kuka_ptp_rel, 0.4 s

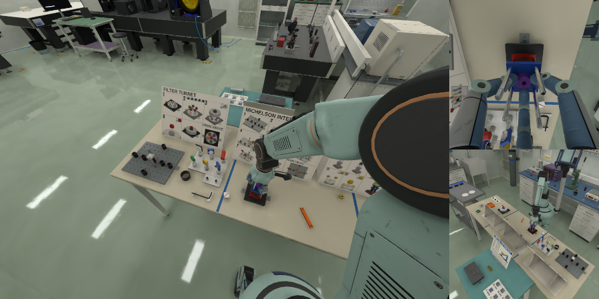R joints -29 22 121 -9 33 -115, 361 189 99, 2 -4 -100, -88 48 -3, 22, tips 0 -20 147, 17 10 147, -15 9 147. Torso joints 314. Base. Camera 41 235 699, 59 20 -78, 33 -95 0

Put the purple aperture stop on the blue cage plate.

GRIP(5.9)
SET_thumb({thumb_x 0.0, thumb_y 4.2, thumb_z -0.6})
SET_index({index_x -4.5, index_y -1.9, index_z -2.0})
SET_middle({middle_x 4.8, middle_y -3.0, middle_z -1.5})
